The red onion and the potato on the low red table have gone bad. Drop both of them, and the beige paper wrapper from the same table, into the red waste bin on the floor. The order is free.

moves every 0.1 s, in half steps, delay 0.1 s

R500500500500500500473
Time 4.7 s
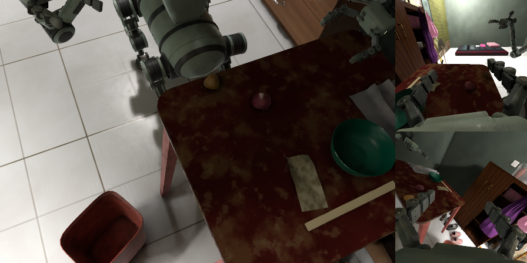C563 R438639394584507446452463420116e388715457 L595662402415507448448484584116e613698501

R510510499502500502500
R524524498504498504500
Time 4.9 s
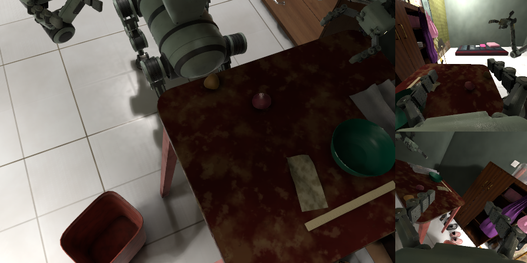C563 R438639394584507446452463420116e388715457 L595662402415507448448484584116e613698501

R542540497508496507500
R558554498511494511500
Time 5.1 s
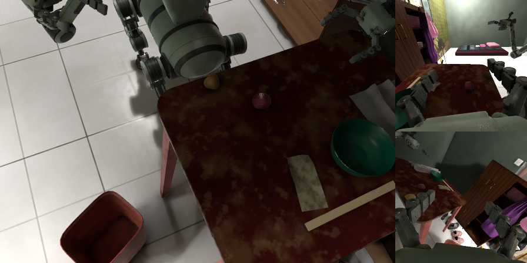C563 R442643393584510447454464419114e388715458 L595662402415507448448484584116e613698501

R570564499517492517500
R576572500519492519500
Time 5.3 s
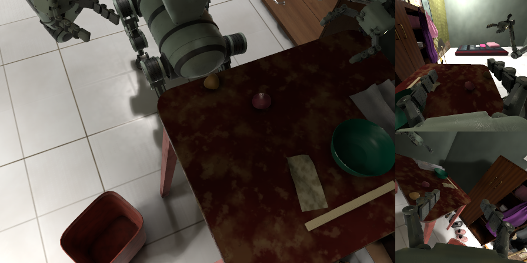C563 R449649393585517450458466416093e388716459 L595662402415507448448484584116e613698501

R578574502520490522500
R580574504522488522500
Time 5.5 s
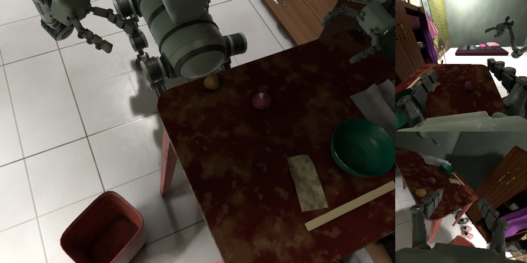C563 R458658393585527455463469412089e387715460 L595662402415507448448484584116e613698501

R582572508524490524500
R581572512524490524500
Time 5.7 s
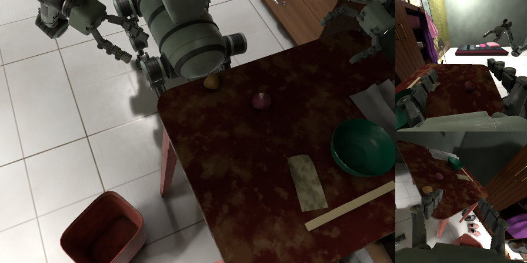C563 R467666394584538462469475408089e383711459 L595662402415507448448484584116e613698501

R581570518524488524500
R581570522522488524500
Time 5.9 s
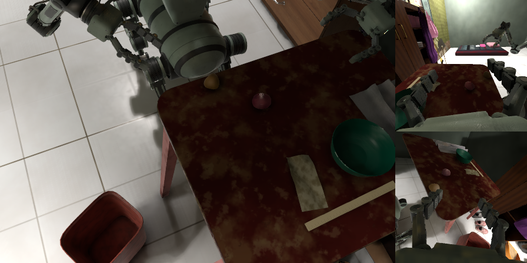C563 R476674395582549469475481405089e380705455 L595662402415507448448484584116e613698501

R576566528520490522500
R572564532521492520500e509448431
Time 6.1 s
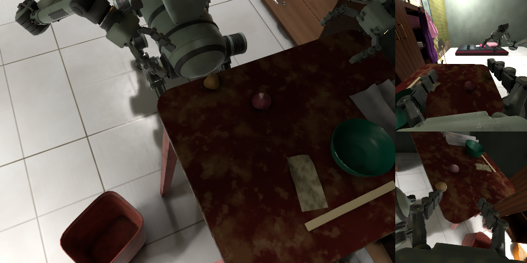C563 R485681398578558477481487403089e376696448 L595662402415507448448484584116e613698501

R568560535519492517500e538486429
R563552537515492515500e553512436
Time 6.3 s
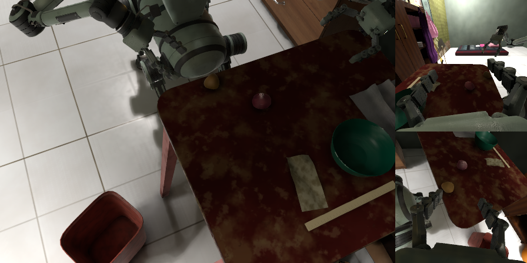C563 R493689402574566484485493401089e377690440 L595662402415507448448484584116e613698501

R554540534511494511500e552528454
R538528527508496507500
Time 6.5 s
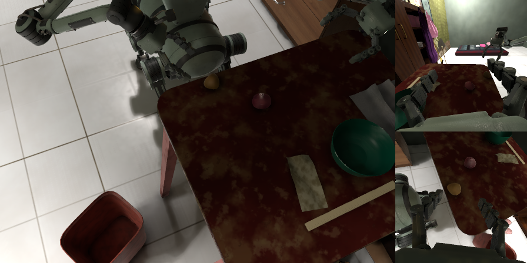C563 R499694406571570489488497401089e382691433 L595662402415507448448484584116e613698501

R523518516
R510506507502500502500
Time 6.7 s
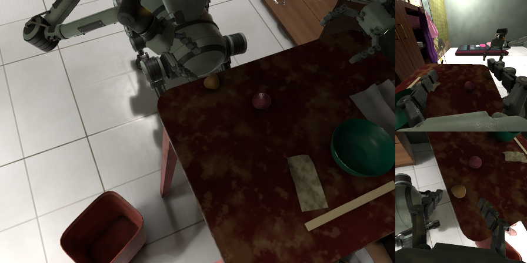C563 R503697408569572492489499401089e387694430 L595662402415507448448484584116e613698501

hold
hold
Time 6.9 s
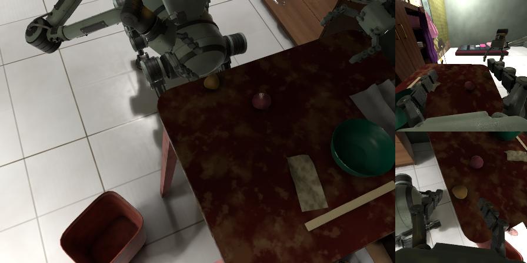C563 R504697409569572492489500401089e389695429 L595662402415507448448484584116e613698501

R500500500
R504510498
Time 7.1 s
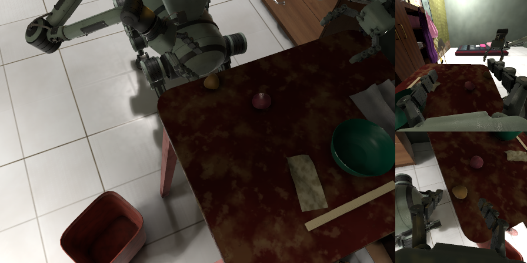C563 R504697409569572492489500401089e389695429 L595662402415507448448484584116e613698501

R512526499
R522542500
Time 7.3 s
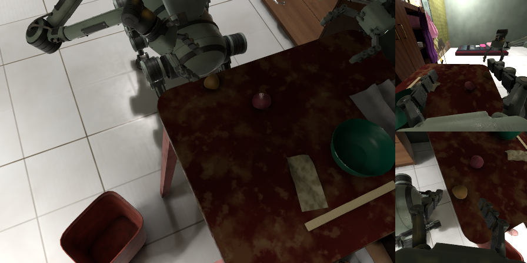C563 R504699409569572492489500401089e389695429 L595662402415507448448484584116e613698501

R532556498
R538558497
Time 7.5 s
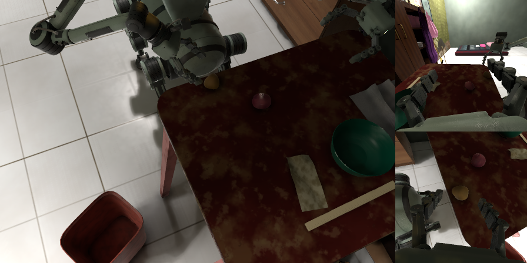C563 R507704409569572492489500401089e391698429 L595662402415507448448484584116e613698501

R540550497
R534538499
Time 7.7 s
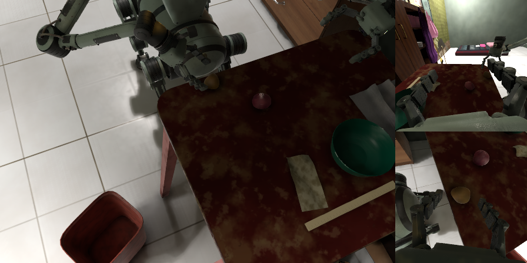C563 R512711408569572492489500401089e394702430 L595662402415507448448484584116e613698501

R524526498
R514514497
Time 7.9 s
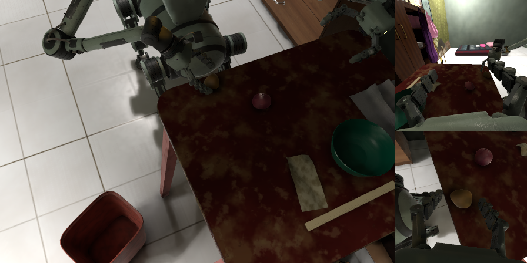C563 R515715408569572492489500401089e397705430 L595662402415507448448484584116e613698501

R506506500
hold
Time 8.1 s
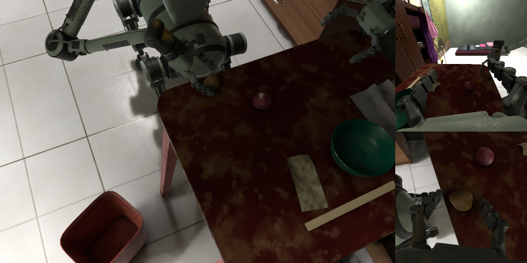C563 R517716408569572492489500401089e399707430 L595662402415507448448484584116e613698501

hold
R500500500500500500460
R500500498500500500460
R500502498500500500460
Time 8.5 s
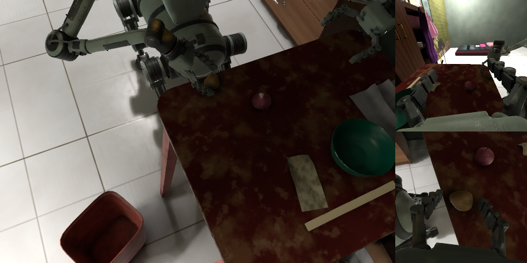C563 R517716408569572492489500401089e399707430 L595662402415507448448484584116e613698501

R500500500
R500500500500500500460
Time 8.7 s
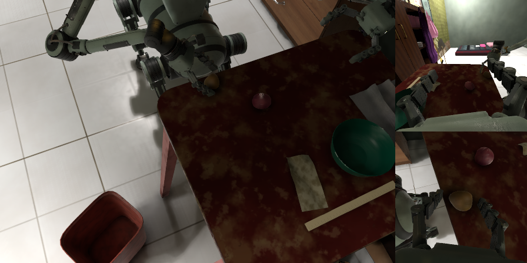C563 R517716408569572492489500401084e399707430 L595662402415507448448484584116e613698501

R500500500500500500460
R500500500500500500460
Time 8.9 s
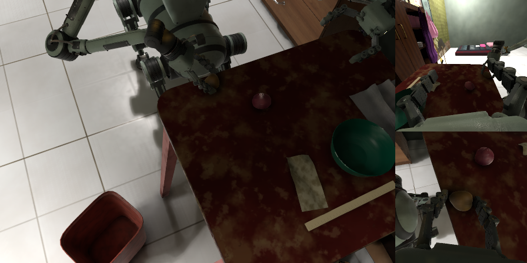C563 R517716408569572492489500401059e399707430 L595662402415507448448484584116e613698501

R500500500500500500490
R500500500500500500490
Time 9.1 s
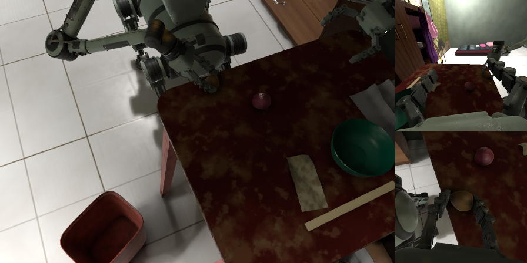C563 R517716408569572492489500401055e399707430 L595662402415507449448484584116e613698501

R500500500500500500490
hold
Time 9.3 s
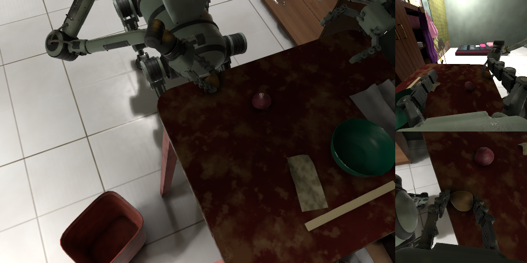C563 R517716408569572492489500401054e399707430 L595662402415507449448484584116e613698501

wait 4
R498480500500502500500
R496458496500504500500
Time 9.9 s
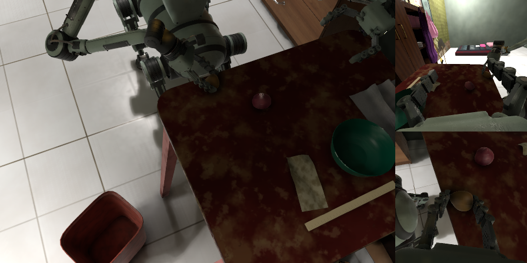C563 R517716408569572492489500401054e399707430 L595662402415507449448484584116e613698501

R489440485500508500500
R478430472500510500500
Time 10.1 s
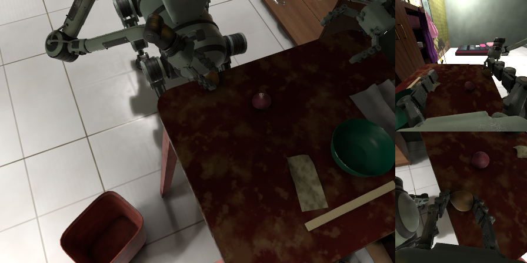C563 R516710407568572491486500401054e400705428 L595662402415507449448484584116e613698501

R463432453500512500500
R453442438500516500500
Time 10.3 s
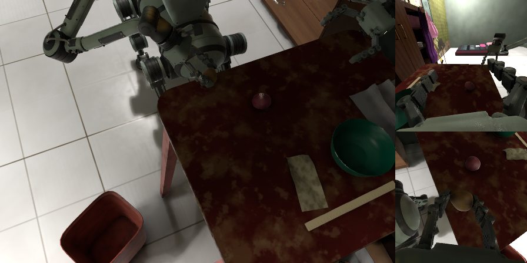C563 R513702403568572488482500402054e400702425 L595662402415507449448484584116e613698501

R443460427500518500500
R438476423500518500500
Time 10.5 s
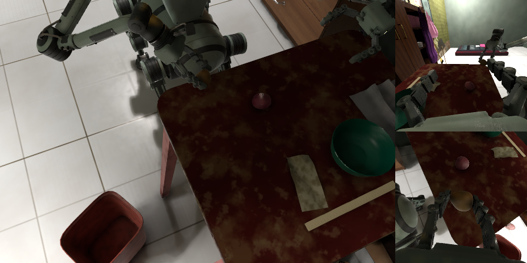C563 R507696396567572483476500403054e397698424 L595662402415507449448484584116e613698501

R436492419500518500500e464480519
R436504419500520500500
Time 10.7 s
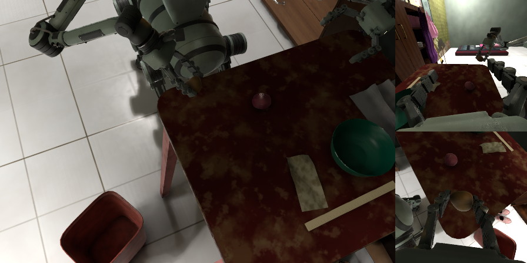C563 R500694387566572479470500405054e393694425 L595662402415507449448484584116e613698501

R436516421500522502500
R436524421500522502500
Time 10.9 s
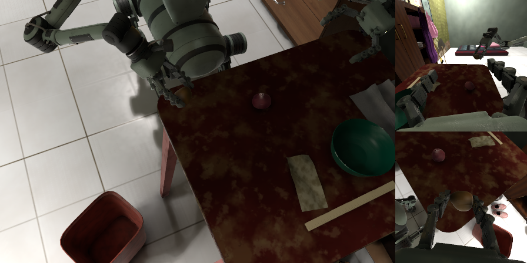C563 R493695378564572475462501407054e389693427 L595662402415507449448484584116e613698501

R438532423500522502500
R438538425500522502500
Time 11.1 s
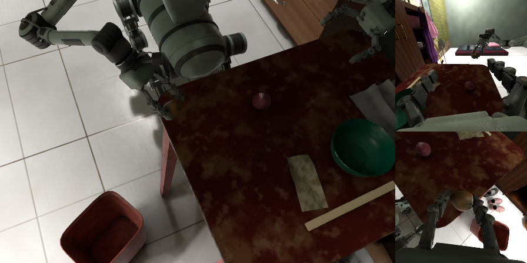C563 R486698369562573470455501411054e386691430 L595662402415507448448484584116e613698501

R437542427500522502500
R439548431500524500500
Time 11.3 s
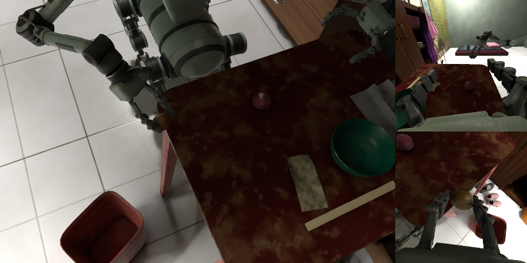C563 R479702361558573465448501415054e383691432 L595662402415507448448484584116e613698501

R441554433498524500500e495514518
R443556435498524502500
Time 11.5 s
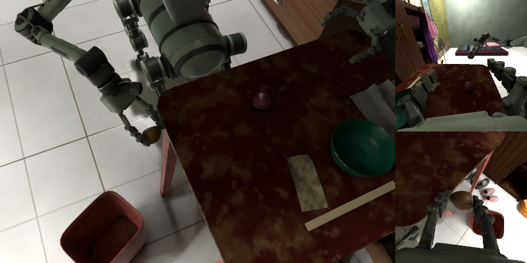C563 R472708353555573460440501420054e382691434 L595662402415507448448484584116e613698501

R447562438500524502500
R448566440500524502500
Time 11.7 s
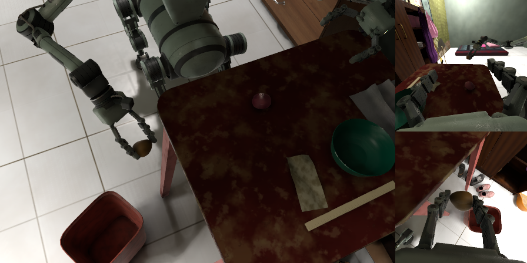C563 R466714346551573455433501425054e382693436 L595663402415507448448484584116e613698501

R448570444500524500500
R450572446500522500500
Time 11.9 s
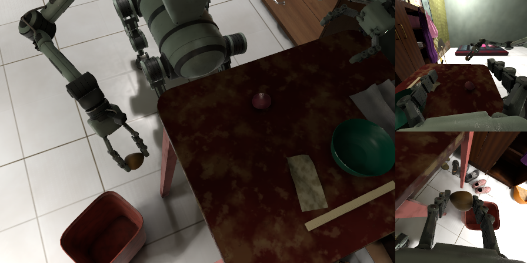C563 R460722339547574451427501432054e382695437 L595662402415507448448484584116e613698501

R452576448500522502500
R454578450500524502500
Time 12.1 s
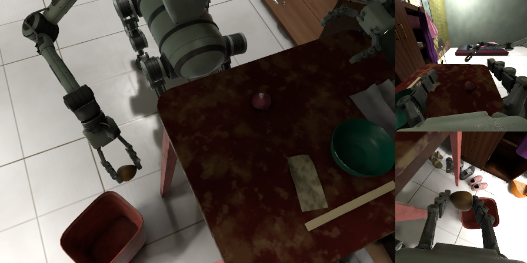C563 R454730333543574447422501438054e384697437 L595662402415507448448484584116e613698501

R455580454500522502500
R457582455500522500500
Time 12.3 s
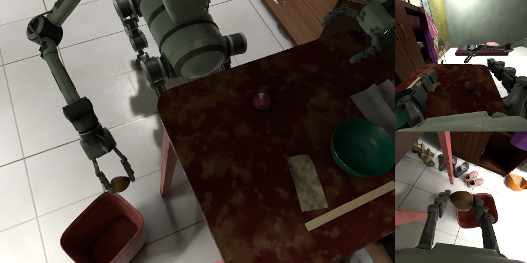C563 R449739328537574444416501445054e386700437 L595662402415507448448484584116e613698501

R459584457500522500500
R463586461500520502500
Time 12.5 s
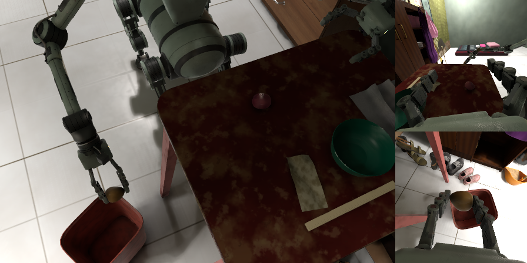C563 R444748323533574442412501452054e389703437 L595662402415507448448484584116e613698501

R465586463500518502500
R465588463500518500500
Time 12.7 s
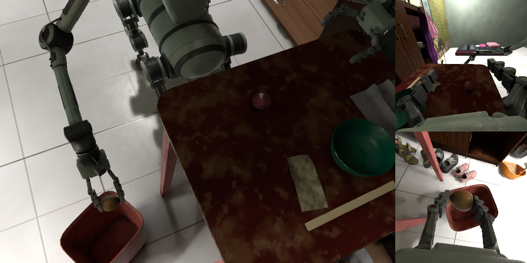C563 R439758318528574440409501458054e393706436 L595662402415507448448484584116e613698501

R465590465500518500500
R466588467500516502500
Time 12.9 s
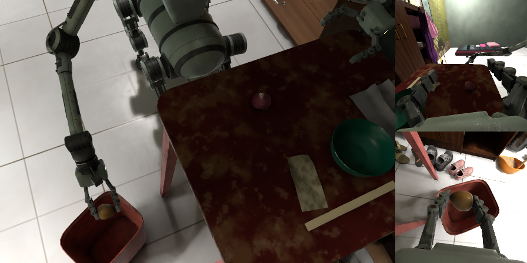C563 R435768314524575438407501464054e397709434 L595662402415507448448484584116e613698501

R470580470500514502500
R476568472500512500500
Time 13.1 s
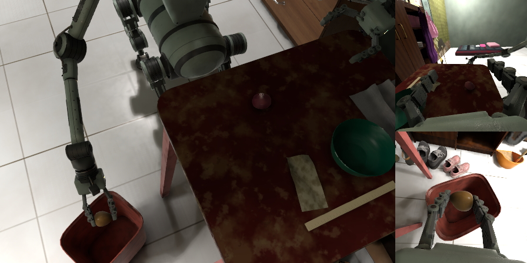C563 R431777311520575437405500470054e403711432 L595662402415507448448484584116e613698501

R482550479498508500500
R489534485498506502536
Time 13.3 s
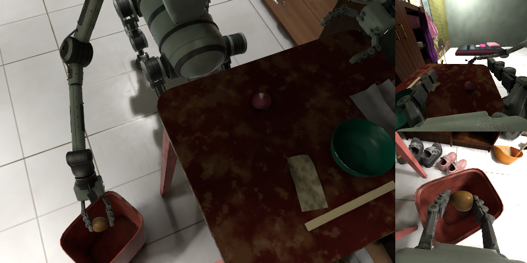C563 R428785308518575436404501474054e408712429 L595662402415507448448484584116e613698501

R497518490
R502508494
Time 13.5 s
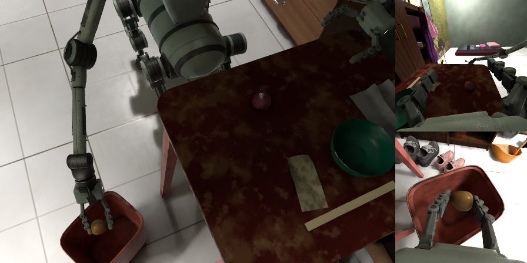C563 R427788307516574435403500475054e412712426 L595662402415507448448484584116e613698501

hold
R500500500
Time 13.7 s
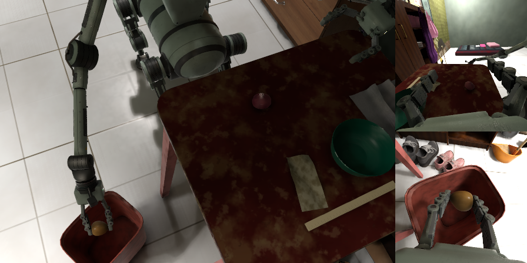C563 R427789307516574435403500475056e413712425 L595662402415507448448484584116e613698501

hold
hold
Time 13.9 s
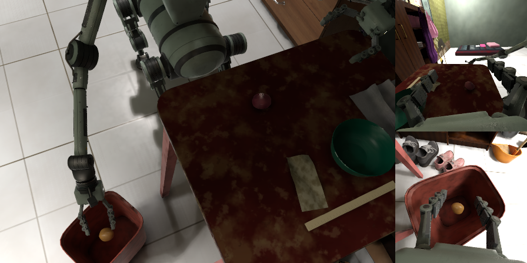C563 R427788306516574435403500475077e413712425 L595662402415507448448484584116e613698501

hold
hold
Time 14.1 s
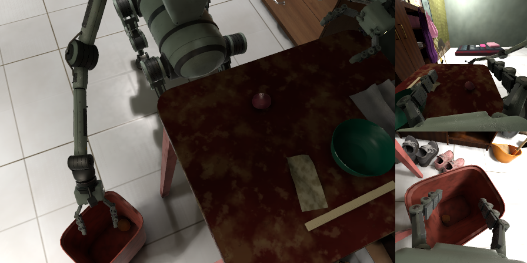C563 R427788306516574435403500475090e413712425 L595662402415507449448484584116e613698501

hold
hold
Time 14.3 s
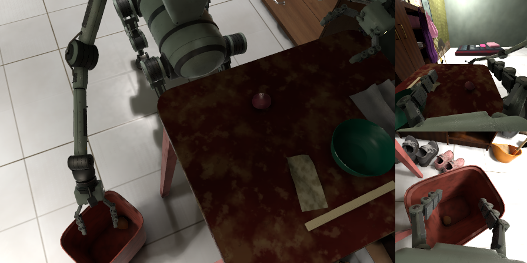C563 R427788306516574435403500475090e413712425 L595662402415507449448484584116e613698501

hold
hold
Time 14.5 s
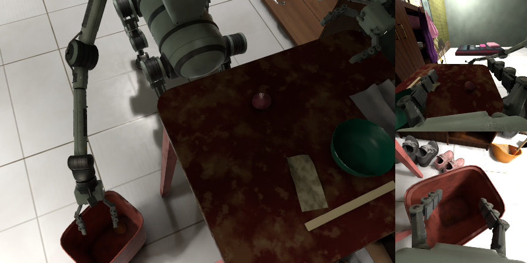C563 R427788306516574435403500475090e413712425 L595662402415507449448484584116e613698501

hold
hold
